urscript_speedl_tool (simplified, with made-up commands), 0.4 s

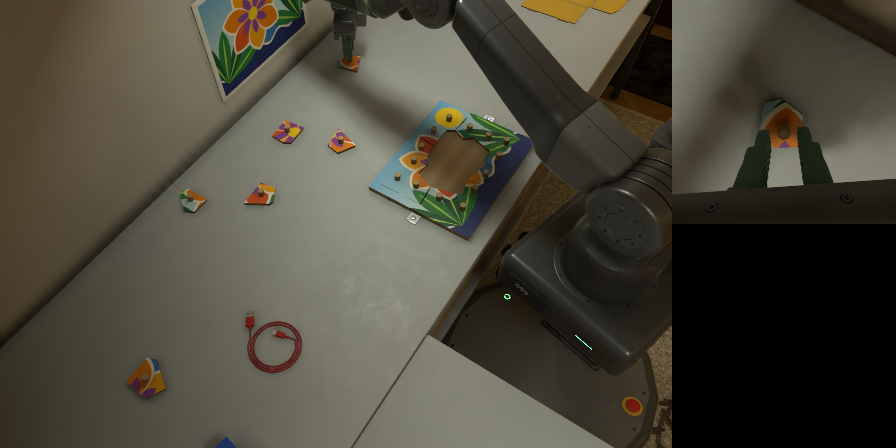R -38 896 1082, 0 100 1, 10 -1 100, 24. Base. Camera 937, -6 83 55, 100 8 0

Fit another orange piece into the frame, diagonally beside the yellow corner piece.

speedl(in_tool([0.000, 0.000, 0.038, 0.00, 0.00, 0.00]), a=5)
rq_move(200)
set_base([0.000, 0.000, 0.000])
